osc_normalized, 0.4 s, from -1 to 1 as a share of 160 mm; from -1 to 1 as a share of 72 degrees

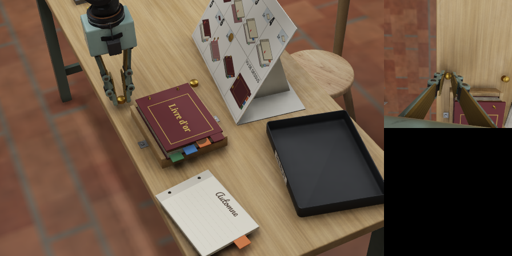R 929 -542 41, -1 1 -100, -99 12 1, 22. Camera 1245 753 1130, -27 -68 -68, -91 41 -5

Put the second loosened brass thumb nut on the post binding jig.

[0.001, -0.001, -0.085, 0.000, 0.000, 0.000, 0.89]
